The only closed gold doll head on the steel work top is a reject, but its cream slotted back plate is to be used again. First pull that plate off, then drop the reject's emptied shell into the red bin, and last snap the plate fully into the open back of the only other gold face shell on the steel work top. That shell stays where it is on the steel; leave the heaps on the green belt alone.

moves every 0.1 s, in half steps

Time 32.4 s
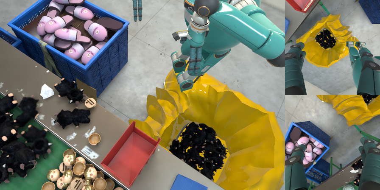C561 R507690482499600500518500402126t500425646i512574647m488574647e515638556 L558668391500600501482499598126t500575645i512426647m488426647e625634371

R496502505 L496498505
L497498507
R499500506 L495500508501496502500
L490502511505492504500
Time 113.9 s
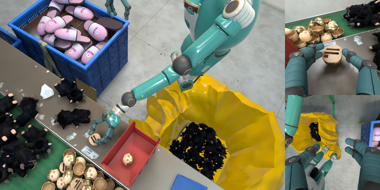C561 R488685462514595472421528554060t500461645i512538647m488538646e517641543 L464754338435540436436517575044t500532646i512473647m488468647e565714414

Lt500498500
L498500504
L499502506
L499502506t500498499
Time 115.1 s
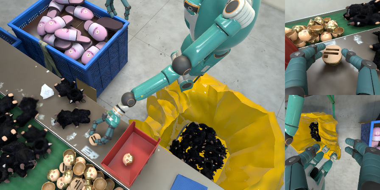C561 R488685462514595472421528554060t500461645i512538647m488538646e517641543 L464755338435540436436517575042t500530645i512475646m488468647e564713414

Lt500504500i500495500m500499500
Lt500504500i500494500m500497500
Lt500505500i500494500m500496500
Lt500506500i500491500m500495500
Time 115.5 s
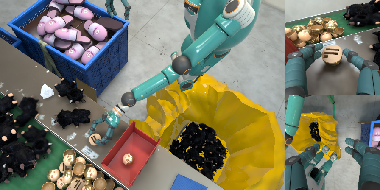C561 R488685462514595472421528554060t500461645i512538647m488538646e517641543 L464755338435540436436517575051t500535645i512469646m488465647e564713414

hold
hold
hold
hold
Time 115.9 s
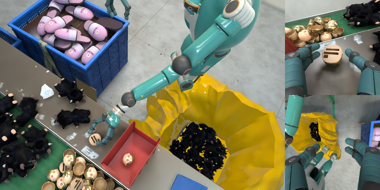C561 R488685462514595472421528554060t500461645i512538647m488538646e517641543 L464755338435540436436517575060t500539645i512462646m488462647e564713414

L499490503
L499482503
L500472504e515510493
L503464508e518516495
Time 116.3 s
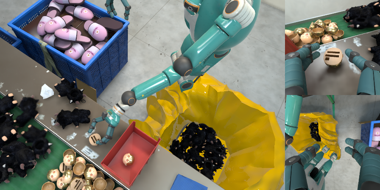C561 R488684462514595472421528554060t500461645i512538647m488538646e517641543 L464751338435540436436517575060t500539645i512462646m488462647e566715413

L507450515e523524502
L511440521e525528505
L518432529e529530508
L523432535e530528509
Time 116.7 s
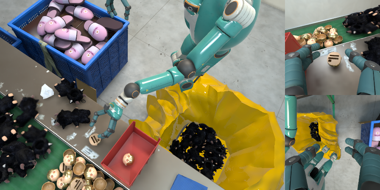C561 R489685462514595472421528554060t500461645i512538647m488538646e517641543 L468738343435541436436517575060t500539645i512462646m488462647e572721414

L526434540e528526513
L527442542e523522514
L524452537e518518512
L518462529e511512510
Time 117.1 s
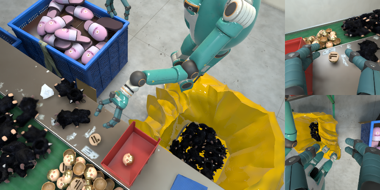C561 R488685462514595472421528554060t500461645i512538647m488538646e517641543 L474727350435541436437517575060t500539645i512462646m488462647e577726417

L511476521499498498500e506508506
L505482516
L501490509
L499496506
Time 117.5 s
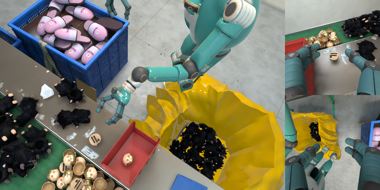C561 R489684462514595472421528554060t500461645i512538647m488538646e517641543 L476724353435541436436517575060t500539645i512462646m488462647e578727418

hold
hold
hold
hold
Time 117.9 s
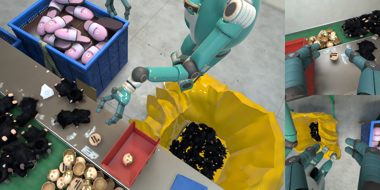C561 R489685462514595472421528554060t500461645i512538647m488538646e517641543 L476724353435541436436517575060t500539645i512462646m488462647e578727418

hold
hold
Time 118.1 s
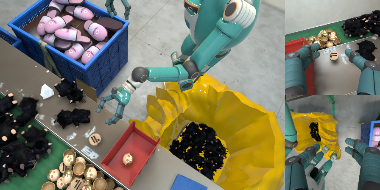C561 R489685462514595472421528554060t500461645i512538647m488538646e517641543 L476724352435541436436517575060t500539645i512462646m488462647e578727418

hold
hold
hold
hold
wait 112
done
